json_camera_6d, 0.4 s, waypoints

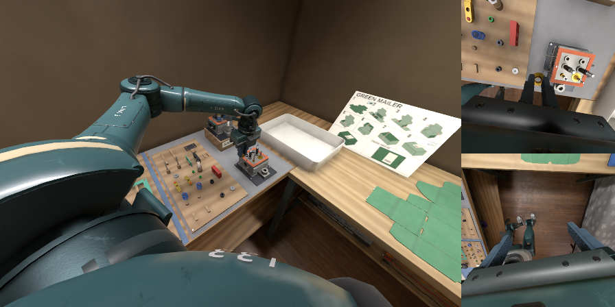R 453 70 52, 0 74 67, 79 41 -46, 110. L 49 -3 638, -7 67 74, 82 -37 42, 15. Base. Head 38 42. Camera 579, 0 -74 -67
{"right": {"position": [0.453, 0.070, 0.052], "rotation": [0.618, -0.527, 0.583, 0.786, 0.414, -0.459], "gripper": 0.110}, "left": {"position": [0.049, -0.003, 0.638], "rotation": [-0.560, -0.637, 0.529, 0.825, -0.373, 0.424], "gripper": 0.015}, "base": [0.000, 0.000, 0.000], "head": [0.664, 0.734]}

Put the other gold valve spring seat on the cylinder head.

{"right": {"position": [0.453, 0.070, 0.052], "rotation": [0.618, -0.527, 0.584, 0.787, 0.413, -0.459], "gripper": 0.110}, "left": {"position": [0.104, -0.022, 0.674], "rotation": [-0.599, -0.545, 0.587, 0.801, -0.400, 0.446], "gripper": 0.011}, "base": [0.000, 0.000, 0.000], "head": [0.662, 0.733]}
